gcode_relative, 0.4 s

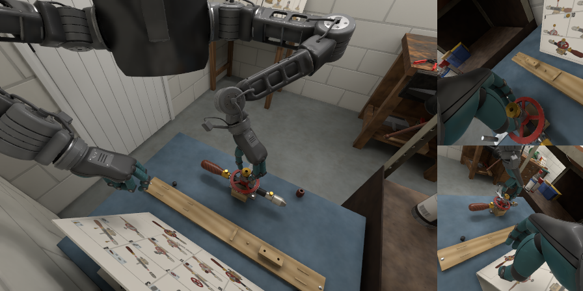R 486 -125 193, 0 0 -100, 18 98 0, 42, tips 15 18 124, 24 76 125, 6 76 125, -10 40 66. L 466 196 123, 0 -1 -100, -85 -53 0, 32, tips 15 -23 125, 24 -70 125, 6 -70 125, -10 -40 66. Base. Camera 784 28 614, -66 16 -73, 23 97 1

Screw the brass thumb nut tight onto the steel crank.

T2 G91 G1 X0.0 Y-1.5 Z0.0 A0.3 B0.2 C37.8 S21.7
T2 M100 (thumb) -0.1 -6.5 -0.2
T2 M100 (index) 0.0 5.5 0.0
T2 M100 (middle) 0.0 5.5 -0.2
